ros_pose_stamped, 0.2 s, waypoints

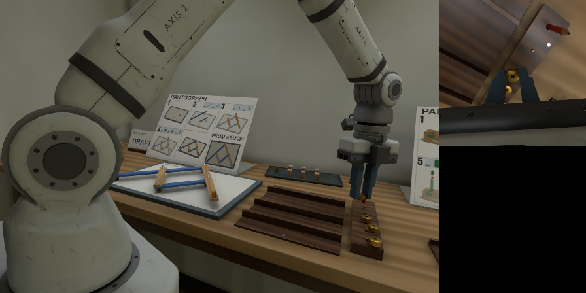R 587 -180 848, 0 0 -100, 84 -55 0, 19. Camera -25 -360 1038, 68 71 -18, 73 -68 5
pose: {position: {x: 0.5869, y: -0.1800, z: 0.8483}, orientation: {x: -0.880, y: -0.475, z: 0.001, w: 0.000}}
gripper: {position: 0.0191}

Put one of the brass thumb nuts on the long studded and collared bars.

pose: {position: {x: 0.5789, y: -0.1278, z: 0.8636}, orientation: {x: -0.796, y: -0.605, z: 0.001, w: 0.001}}
gripper: {position: 0.0111}
